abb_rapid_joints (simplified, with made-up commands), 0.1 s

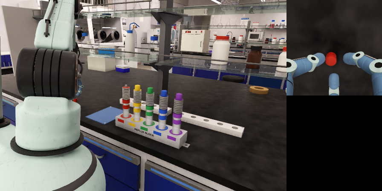R joints -50 47 77 -8 51 -4, 364 467 859, 0 0 -100, 52 86 0, 35, tips 0 -26 146, 22 13 147, -23 13 146. Torso joints 260. Base. Camera -284 -436 1205, 79 53 -31, 56 -83 2
MoveAbsJ [-50.2,47.1,77.1,-8.4,50.7,-3.8], v10, fine, tool0;
g_MoveTo 35.4;
Set_thumb [0.0,-25.8,146.3];
Set_index [22.0,12.7,146.6];
Set_middle [-22.7,12.5,146.1];
Set_torso [260.2];
Set_base [0.0,0.0,0.0];

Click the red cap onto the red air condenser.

MoveAbsJ [-49.9,46.9,77.5,-8.3,50.3,-3.9], v20, fine, tool0;
g_MoveTo 35.6;
Set_thumb [0.0,-25.7,146.3];
Set_index [22.1,12.8,146.5];
Set_middle [-22.8,12.5,146.1];
